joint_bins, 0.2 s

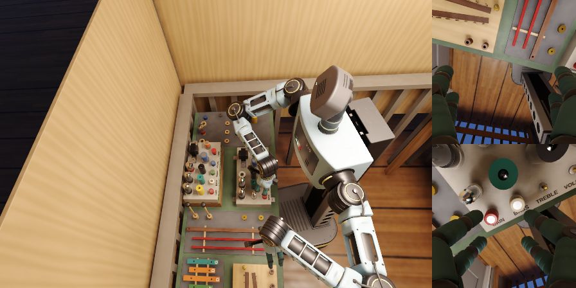R joints 63 17 -90 122 -117 96 58, 267 15 947, 1 1 -100, -70 -72 -1, 45, tips 19 -31 131, 19 30 131, -19 30 131, -19 -30 131. L joints 103 85 -88 133 -79 100 -41, 340 301 1119, 0 0 -100, 0 -100 0, 112, tips 19 66 131, 19 -66 131, -19 -66 131, -19 66 131. Torso joints 782. Base. Camera 447 482 2176, 0 -53 -85, -97 19 -12

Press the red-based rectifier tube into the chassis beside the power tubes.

131 172 128 155 126 123 113 106 128 128 128 128 128 128 128 128 128 128 128 128 128 129 128 128 128 128 128 255 128 128 128 128 128 128 128 128 128 128 128 128 128 128 128 128
